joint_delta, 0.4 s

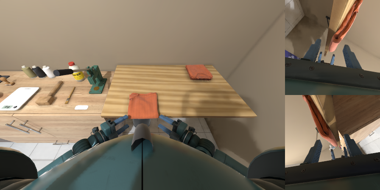R joints -22 48 -30 126 -137 3 -95, 334 -102 803, 67 71 -23, -33 0 -94, 57. L joints -22 44 -30 127 -149 7 -85, 333 88 803, 67 -70 -25, 34 -1 94, 57. Torso joints 354. Base. Head 0 49. Camera 107 0 1279, 66 0 -75, 0 -100 0

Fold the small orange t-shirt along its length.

R545459484479493530494497 L538461489481534527452497 T498 B500500500
